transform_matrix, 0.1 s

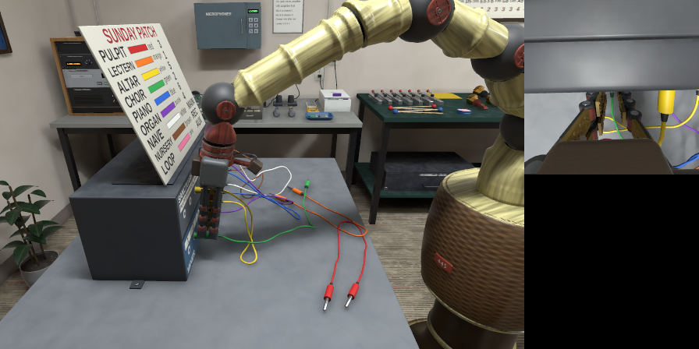R 823 -83 75, 16 -6 -99, -31 -95 0, 18. Base. Camera 894 553 494, -27 -87 -42, -95 30 -1
matrix: 0.937 -0.310 0.162 0.823 -0.305 -0.951 -0.057 -0.083 0.172 0.004 -0.985 0.075; gripper: 0.018
base: 0.000 0.000 0.000

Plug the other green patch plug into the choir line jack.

matrix: 0.937 -0.310 0.161 0.795 -0.305 -0.951 -0.058 -0.073 0.171 0.005 -0.985 0.092
